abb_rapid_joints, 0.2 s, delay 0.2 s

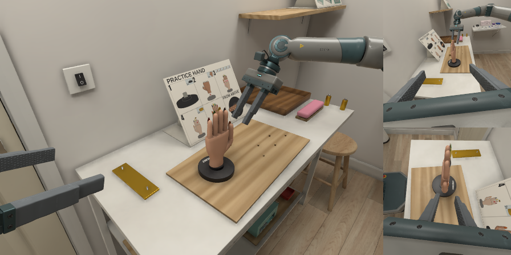R joints 113 64 -110 94 -53 67 -53, 627 -338 180, 14 55 -82, 97 -25 0, 44. L joints 54 42 -12 102 -70 85 -29, 609 211 311, 18 -92 -36, -98 -19 0, 128. Torso joints 580. Base. Camera 257 271 555, 61 -61 -51, -72 -70 -3
T_ROB_R: MoveAbsJ [112.8,63.7,-110.0,93.5,-53.1,67.5,-53.1], vmax, fine, tool0;
T_ROB_R: g_MoveTo 43.6;
T_ROB_L: MoveAbsJ [53.9,42.2,-11.8,101.6,-69.9,85.4,-29.3], vmax, fine, tool0;
T_ROB_L: g_MoveTo 128.0;
Set_torso [579.9];
Set_base [0.0,0.0,0.0];

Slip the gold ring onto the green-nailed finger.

T_ROB_R: MoveAbsJ [111.7,67.9,-113.6,94.3,-60.9,57.9,-40.2], vmax, fine, tool0;
T_ROB_L: MoveAbsJ [53.9,42.2,-11.9,101.6,-69.9,85.4,-29.4], vmax, fine, tool0;
Set_base [0.1,-0.2,0.0];
